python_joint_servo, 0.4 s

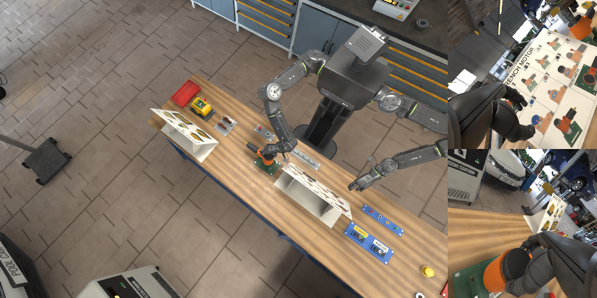R joints 99 14 -130 93 71 -79 143, 534 -124 172, 0 0 -100, 53 -85 0, 56, tips 13 4 104, 21 73 105, 5 73 105, -8 36 47, -18 35 43. L joints 45 99 -81 131 -4 -19 77, 414 341 217, 34 0 -94, -87 38 -31, 34, tips 12 -16 104, 20 -62 106, 6 -62 105, -9 -34 55, -18 -33 50. Torso joints 918. Base. Camera 967 95 1548, -20 -31 -93, -65 75 -12
right.servo_j([1.729, 0.244, -2.276, 1.620, 1.243, -1.380, 2.494])
right.gripper.move(0.056)
right.move_thumb(0.013, 0.004, 0.104)
right.move_index(0.021, 0.073, 0.105)
right.move_middle(0.005, 0.073, 0.105)
right.move_ring(-0.008, 0.036, 0.047)
right.move_little(-0.018, 0.035, 0.043)
left.servo_j([0.778, 1.720, -1.408, 2.279, -0.067, -0.336, 1.336])
left.gripper.move(0.034)
left.move_thumb(0.012, -0.016, 0.104)
left.move_index(0.020, -0.062, 0.106)
left.move_middle(0.006, -0.062, 0.105)
left.move_ring(-0.009, -0.034, 0.055)
left.move_little(-0.018, -0.033, 0.050)
torso.move(0.918)
base.move(0.000, 0.000, 0.000)

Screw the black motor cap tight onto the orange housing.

right.servo_j([1.789, 0.428, -2.360, 1.851, 0.824, -1.029, 2.076])
right.gripper.move(0.065)
right.move_thumb(0.013, -0.001, 0.104)
right.move_index(0.020, 0.079, 0.105)
right.move_middle(0.005, 0.079, 0.105)
right.move_ring(-0.008, 0.036, 0.049)
right.move_little(-0.018, 0.034, 0.046)
left.servo_j([0.778, 1.714, -1.412, 2.276, -0.078, -0.340, 1.343])
left.move_little(-0.017, -0.033, 0.050)
torso.move(0.920)
